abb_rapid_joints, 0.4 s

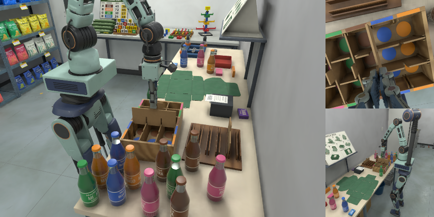R joints 18 17 6 131 -3 32 -15, 372 -79 191, 0 0 -100, 7 -100 0, 3. Torso joints 443. Base. Camera 617 -853 655, -22 83 -52, 97 26 0
MoveAbsJ [18.2,17.3,5.5,131.3,-2.7,31.5,-14.7], vmax, fine, tool0;
g_MoveTo 2.9;
Set_torso [443.1];
Set_base [0.0,0.0,0.0];

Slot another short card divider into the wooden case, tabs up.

MoveAbsJ [16.7,26.1,4.1,132.1,-4.4,21.8,-13.0], vmax, fine, tool0;
g_MoveTo 0.0;
